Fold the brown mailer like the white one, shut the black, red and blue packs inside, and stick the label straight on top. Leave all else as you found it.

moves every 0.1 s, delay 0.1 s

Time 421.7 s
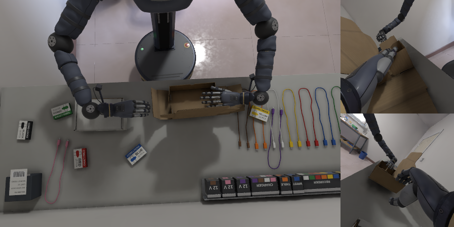C581 R468721293560580506580440508057t515511625i521583625m504583625r488584622l472585609e388689354 L560743312451586511587549507029t555396574i526357597m504347602r482355598l461377586e609693379

R517516499500500496500 Lt506504503
R525508500500500495500 Lt504504503
R531502501501500495500 L501516502t500503504l497501501
R532501501501500495500 Lt501503504
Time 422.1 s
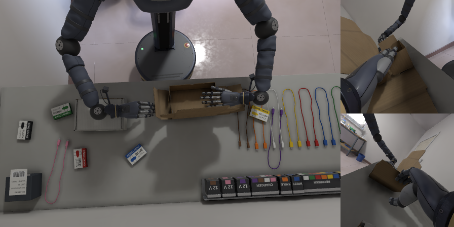C581 R476725294565576506576435508057t515511625i521583625m504583625r488584622l472585609e393694353 L560743312451586511587549507030t556397574i526357597m504347602r482355598l461377586e609693379

R531503501501500495500 Lt503503504l497501500
R528506501501500496500 Lt502503504
R527509500500500497500 Lt499502504l498501500
R527509500500500499500 Lt496501504l498501500
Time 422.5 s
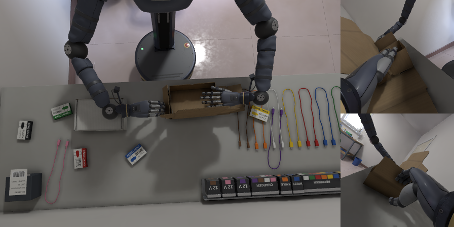C581 R489726296570571507571430507057t515511625i521583625m504583625r488584622l472585609e400699352 L560743312451586511587549507029t555396574i526357597m504347602r482355598l460378586e609693379

R527506499 Lt495501505l498501499
R527503499500500502500 Lt496502504l498501499
R526502499500500504500 Lt499502504l498500498
R527503500500500505500 Ll499499497
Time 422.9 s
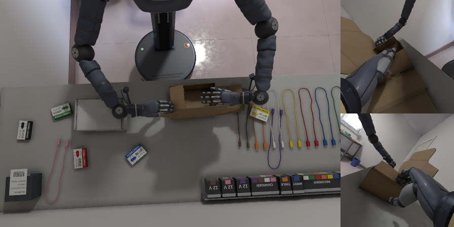C581 R499727296570571507571430507057t515511625i521583625m504582624r488584622l472585609e405700350 L560743312451586511587549507028t549395575i526357597m504347602r482355598l460378586e609694379

R521503499m500501501 Lt503503503l499499496
R511503498500500502500 Ll498498496
Lt503503502l498499495
R501501498m500499501 Lt504503502l498499496
